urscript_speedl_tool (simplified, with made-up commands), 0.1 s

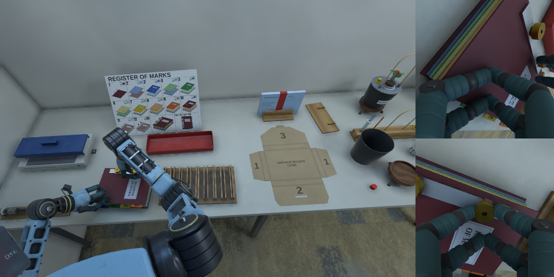R -333 842 433, 3 100 -8, 95 0 32, 15, tips 18 -16 130, 19 16 130, -19 5 126, -19 -5 126. L -447 856 342, 48 73 48, 52 -68 52, 0, tips 19 7 128, 19 0 122, -19 -2 121, -19 5 128. Base. Camera 909, -3 81 58, 100 3 0

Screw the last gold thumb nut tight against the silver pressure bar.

right: speedl(in_tool([0.002, -0.038, 0.000, 0.19, -0.01, 2.14]), a=5)
right: rq_move(254)
right: set_thumb([-0.001, -0.110, 0.070])
right: set_index([0.000, 0.160, 0.120])
right: set_middle([0.000, 0.100, 0.080])
right: set_ring([0.000, -0.100, 0.080])
left: speedl(in_tool([0.000, 0.000, 0.000, 0.00, 0.00, 0.00]), a=5)
left: rq_move(255)
left: set_thumb([0.000, 0.059, 0.045])
left: set_index([0.000, -0.073, 0.065])
left: set_middle([0.000, -0.065, 0.065])
left: set_ring([0.000, 0.069, 0.084])
set_base([0.000, 0.000, 0.00])
